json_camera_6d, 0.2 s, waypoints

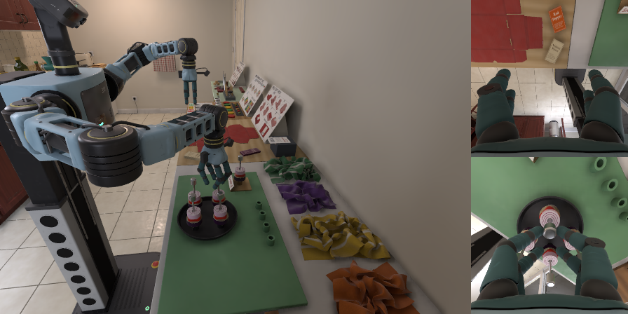R -69 79 750, -2 87 48, 79 31 -52, 18, tips 19 -17 131, 19 18 131, -19 18 131, -19 -17 131. L -210 -280 1071, -2 88 48, 14 48 -87, 112, tips 19 66 131, 19 -66 131, -19 -66 131, -19 66 131. Base. Camera 1444, 2 -88 -48
{"right": {"position": [-0.069, 0.079, 0.750], "rotation": [0.609, -0.371, 0.702, 0.793, 0.312, -0.523], "gripper": 0.018, "thumb": [0.019, -0.017, 0.131], "index": [0.019, 0.018, 0.131], "middle": [-0.019, 0.018, 0.131], "ring": [-0.019, -0.017, 0.131]}, "left": {"position": [-0.210, -0.280, 1.071], "rotation": [0.990, -0.045, 0.134, 0.139, 0.477, -0.868], "gripper": 0.112, "thumb": [0.019, 0.066, 0.131], "index": [0.019, -0.066, 0.131], "middle": [-0.019, -0.066, 0.131], "ring": [-0.019, 0.066, 0.131]}, "base": [0.000, 0.000, 0.000]}

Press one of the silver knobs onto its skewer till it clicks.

{"right": {"position": [-0.069, 0.077, 0.748], "rotation": [0.609, -0.371, 0.702, 0.793, 0.312, -0.523], "gripper": 0.002, "thumb": [0.019, -0.013, 0.130], "index": [0.019, 0.011, 0.129], "middle": [-0.019, 0.012, 0.129], "ring": [-0.019, -0.011, 0.129]}, "left": {"position": [-0.210, -0.280, 1.071], "rotation": [0.990, -0.045, 0.134, 0.139, 0.477, -0.868], "gripper": 0.112, "thumb": [0.019, 0.066, 0.131], "index": [0.019, -0.066, 0.131], "middle": [-0.019, -0.066, 0.131], "ring": [-0.019, 0.066, 0.131]}, "base": [0.000, 0.000, 0.000]}
